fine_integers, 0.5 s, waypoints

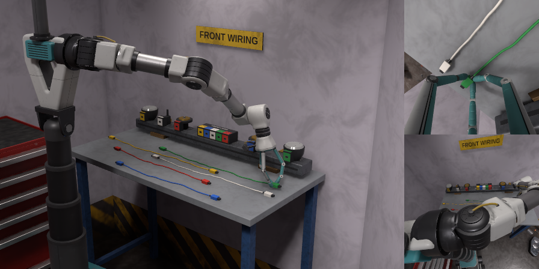R 435 -758 21, -4 -26 -96, 100 5 -6, 12, tips 0 -17 198, 6 6 196, -8 8 197. Base. Camera -1344 -1517 885, 81 50 -32, 52 -85 0
43517,-75827,2062,20434,21559,-3328,1226,0,-1677,19808,647,618,19576,-831,849,19713,0,0,0

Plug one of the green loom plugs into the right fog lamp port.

43517,-75827,6562,15669,24975,-2868,0,0,-374,19505,55,-184,19355,-147,-251,19333,-5,56,2
